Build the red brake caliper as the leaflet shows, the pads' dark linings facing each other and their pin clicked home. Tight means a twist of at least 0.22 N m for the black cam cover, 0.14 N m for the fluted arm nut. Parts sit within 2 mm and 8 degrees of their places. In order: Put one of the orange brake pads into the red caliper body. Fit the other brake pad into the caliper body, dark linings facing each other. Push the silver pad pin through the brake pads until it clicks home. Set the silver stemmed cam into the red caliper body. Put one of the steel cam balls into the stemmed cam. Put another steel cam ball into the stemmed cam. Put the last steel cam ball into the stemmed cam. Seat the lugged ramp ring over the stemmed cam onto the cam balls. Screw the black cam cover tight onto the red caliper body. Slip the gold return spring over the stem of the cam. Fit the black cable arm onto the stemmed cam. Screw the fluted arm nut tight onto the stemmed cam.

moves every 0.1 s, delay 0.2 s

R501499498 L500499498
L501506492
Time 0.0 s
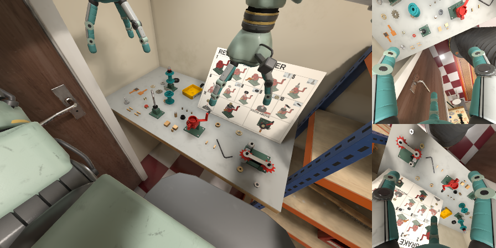C548 R536557331500600500412500548142t500418647i571541647m429541647e584509280 L456534359500600500588500452142t500582647i571459647m429459647e410489307 E529548

L502519482
L504534472
L504546465
L505552462
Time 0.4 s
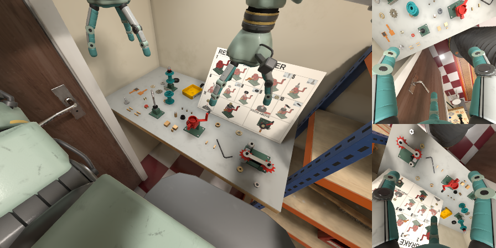C548 R536557331500600500412500548142t500418647i571541647m429541647e584509280 L457537356500600500588500452142t500582647i571459647m429459647e409490307 E529548

L505555462e474534508
L505552466e478533510
L504548471
L503535479
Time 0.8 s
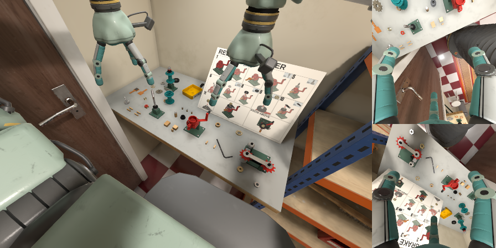C548 R536557331500600500412500548142t500418647i571541647m429541647e584509280 L458556344500600500588500452142t500582647i571459647m429459647e398501308 E529548

L502521487
R500499498
hold
hold
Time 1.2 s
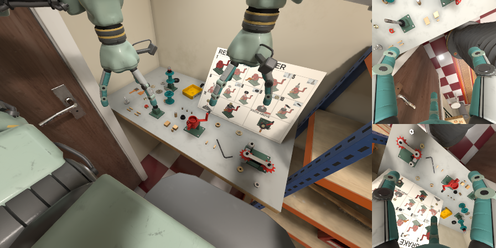C548 R536557331500600500412500548142t500418647i571541647m429541647e584509280 L459565340500600500588500452142t500582647i571459647m429459647e395506310 E529548

hold
hold
L500498498
L500497497
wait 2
L501498498
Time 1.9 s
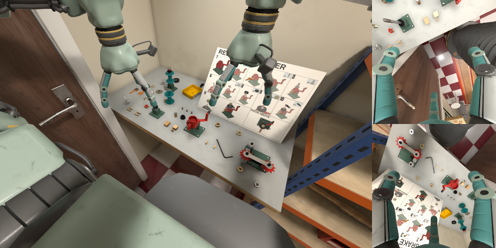C548 R536557331500600500412500548142t500418647i571541647m429541647e584509280 L459565339500600500588500452142t500582647i571459647m429459647e395507310 E529548

hold
hold
R506496484500498500500
R511493468500496500500
R518492451500493500500
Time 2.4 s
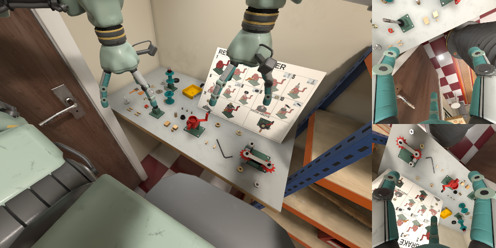C548 R536557331500600500412500548142t500418647i571541647m429541647e584509280 L459565339500600500588500452142t500582647i571459647m429459647e395506310 E529548

R522493441501491500500
R524496436500489500500
R524498434500488500500
R523499434499487500500
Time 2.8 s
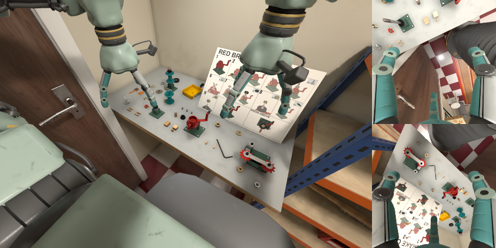C548 R542555315500600501409500540142t500418647i571541647m429541647e597508272 L459565339500600500588500452142t500582647i571459647m429459647e395506310 E529548

R523499434499486500500
R523499434499486500500
R524499434500486500500
R524499434500486500500
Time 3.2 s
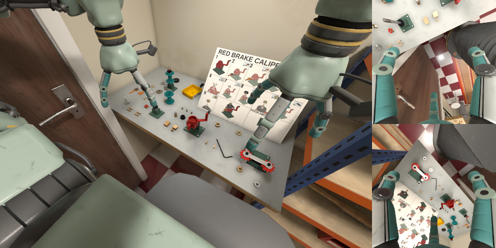C548 R548555297500600501404500529142t500418647i571541647m429541647e607508264 L459565339500600500588500452142t500582647i571459647m429459647e395507310 E529548

R524500434500487500500
R523501435499488500500
R522502437499489500500
R520504444499491500500
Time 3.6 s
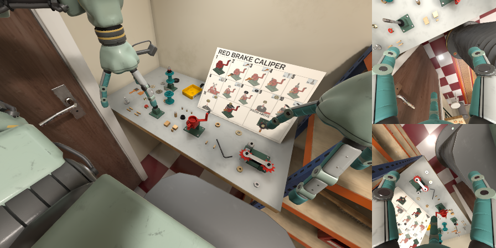C548 R556555275500600501401500512142t500418647i571541647m429541647e620510249 L459565339500600500588500452142t500582647i571459647m429459647e394507310 E529548

R517505453499493500500
R512505468
hold
hold
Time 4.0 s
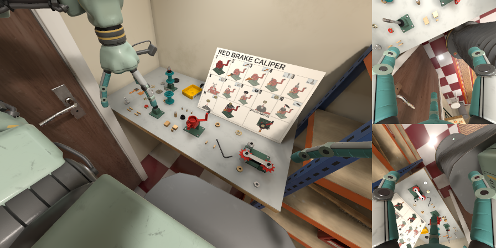C548 R562556260500600501400500504142t500418647i571541647m429541647e626512240 L459565339500600500588500452142t500582647i571459647m429459647e394507310 E529548

hold
hold
hold
hold
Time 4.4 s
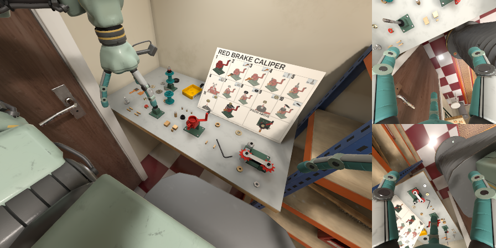C548 R563557258500600500400500503142t500418647i571541647m429541647e628513236 L459565339500600500588500452142t500582647i571459647m429459647e395507310 E529548

R500498497
hold
hold
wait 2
R500499498 B499500503
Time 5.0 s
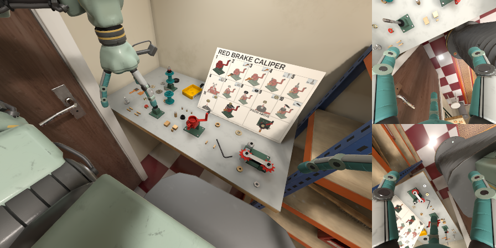C548 R563557257500600500400500503142t500418647i571541647m429541647e628513236 L459565339500600500588500452142t500582647i571459647m429459647e395507310 E529548

B495501513
B490502528
B485503543
R496498497501499499500 B480503556
R497498498 B476504566
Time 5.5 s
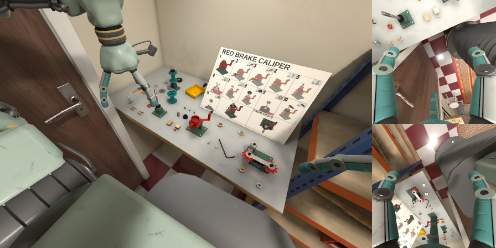C548 R562557257499600500400499503142t500418647i571541647m429541647e626512237 L458565339500600500588500452142t500582647i571459647m429459647e391507307 E529548

B473504574
B471504579
R490498497500500499500 L490500497501500499500 B471504580
L492499498 B473504577
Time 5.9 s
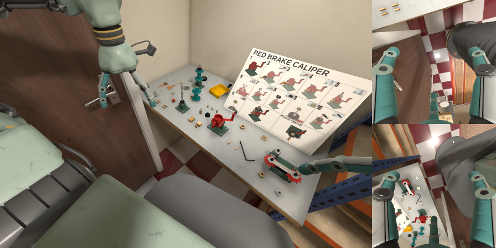C548 R561557256499600500400499503142t500418647i571541647m429541647e621511238 L457565338499600500588501452142t500582647i571459647m429459647e385508304 E529548

B475504571
R502501500 B478503563
B482502552
B487502539
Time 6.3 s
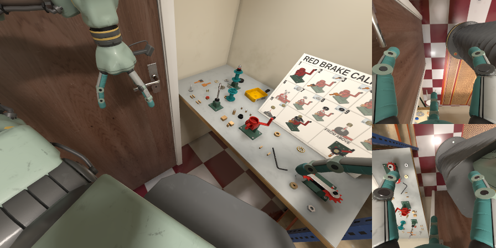C548 R561556256500600500400500503142t500418647i571541647m429541647e624511239 L457565339500600500588500452142t500582647i571459647m429459647e389508306 E529548

B492502524
B497501511
B502500507
B507500514
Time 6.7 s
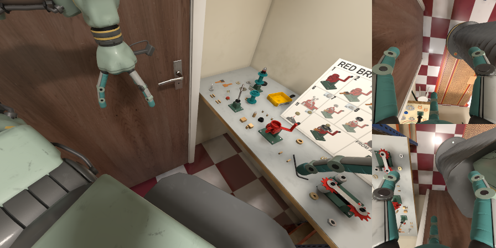C548 R561556256500600500400500503142t500418647i571541647m429541647e624511238 L457565339500600501588500452142t500582647i571459647m429459647e391508309 E529548

B511500525
B515501535
B518501545
B522502554
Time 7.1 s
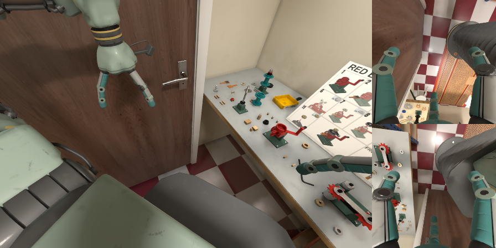C548 R561557257500600500400500503142t500418647i571541647m429541647e624511240 L457565339500600500588500452142t500582647i571459647m429459647e389508308 E529548

B525502561
L498500499 B529503568
B531503574
B533503580
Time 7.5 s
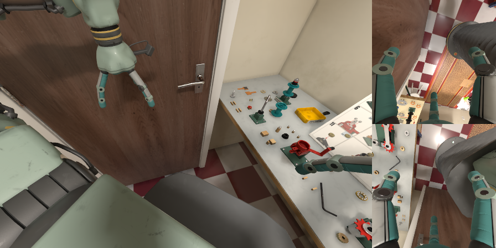C548 R560557257500600500400500503142t500418647i571541647m429541647e624511242 L457565339500600500588500452142t500582647i571459647m429459647e389508308 E529548

B534503583
B536504586
B536504588
B536504588
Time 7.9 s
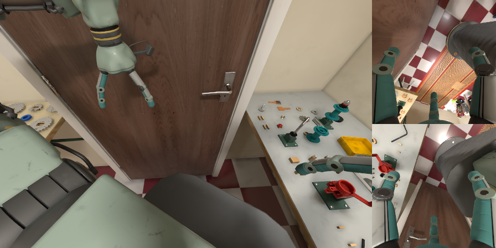C548 R560557256500600500400500503142t500418647i571541647m429541647e623511237 L457565339500600500588500452142t500582647i571459647m429459647e390508309 E529548

B536503587
B536504585
B534504582
B531504577
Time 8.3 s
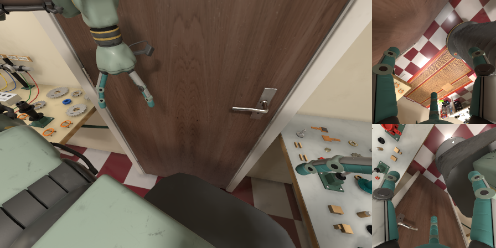C548 R561556256500600500400500503142t500418647i571541647m429541647e625511242 L457565339500600500588500452142t500582647i571459647m429459647e389508307 E529548

B529503572
B527502566
B525501558
B521501550
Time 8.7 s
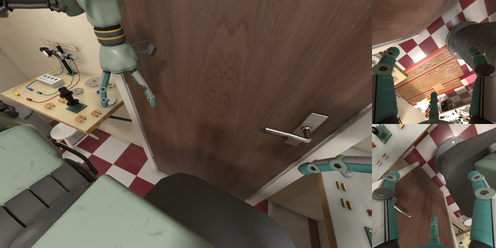C548 R563556257500600500400500503142t500418647i571541647m429541647e628512236 L459565339500600500588500452142t500582647i571459647m429459647e395507310 E529548

B517501541
B513501532
B509500521
B504500511
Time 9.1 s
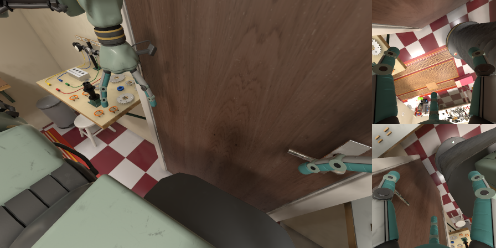C548 R562557257500600500400500503142t500418647i571541647m429541647e627512238 L459565339500600500588500452142t500582647i571459647m429459647e393507309 E529548

hold
hold
hold
hold
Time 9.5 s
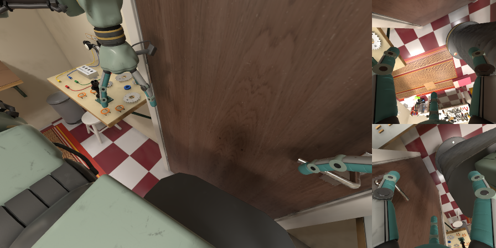C548 R562557257500600500400500503142t500418647i571541647m429541647e627512236 L459565339500600500588500452142t500582647i571459647m429459647e394507310 E529548

hold
E498500
E485500
E462499
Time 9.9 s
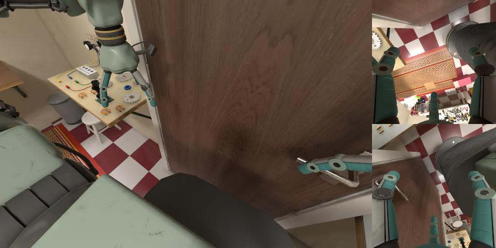C548 R563557257500600500400500503142t500418647i571541647m429541647e628512236 L459565340500600500588500452142t500582647i571459647m429459647e395507310 E529548

E431498
E400498
E371497
E349497
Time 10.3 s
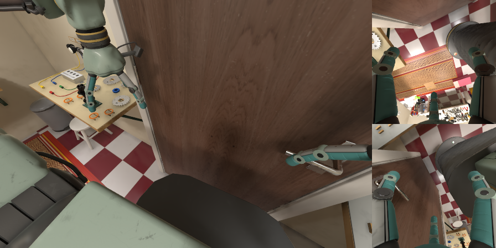C547 R557557267500600500401500487142t500418647i571541647m429541647e625512257 L442565331500600500594500467142t500582647i571459647m429459647e383507292 E519548

E334497
E327497
E328496
E337496
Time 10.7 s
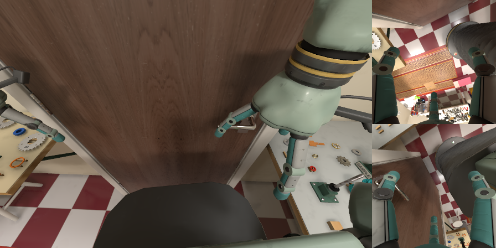C547 R526557292500600500426500433142t500418647i571541647m429541647e587513322 L394565279500600500596500526142t500582647i571459647m429459647e368507214 E485547

E354497
E378498
E408498
E442499
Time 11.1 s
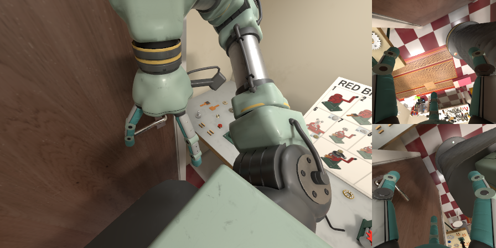C546 R483557295500600500483500401142t500418647i571541647m429541647e512513356 L386566203500600500560500580142t500582647i571459647m429459647e406507136 E447546

hold
hold
hold
hold
